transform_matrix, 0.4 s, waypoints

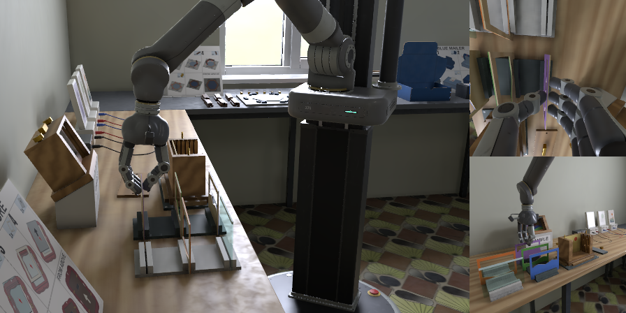R 617 -325 129, 6 -9 -99, 55 -83 10, 1, tips 0 -14 176, 30 10 178, 0 10 178, -30 10 178. Base. Camera 1735 383 596, -88 -36 -29, -39 92 2
matrix: 0.833 0.550 0.057 0.617 0.553 -0.829 -0.086 -0.325 0.000 0.103 -0.995 0.129; gripper: 0.001; thumb: 0.000 -0.014 0.176; index: 0.030 0.010 0.178; middle: 0.000 0.010 0.178; ring: -0.030 0.010 0.178
base: 0.000 0.000 0.000

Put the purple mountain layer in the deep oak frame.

matrix: 0.834 0.548 0.057 0.617 0.551 -0.830 -0.084 -0.325 0.001 0.102 -0.995 0.164; gripper: 0.000; thumb: 0.000 0.009 0.165; index: 0.030 0.001 0.174; middle: 0.000 -0.002 0.173; ring: -0.030 0.001 0.174
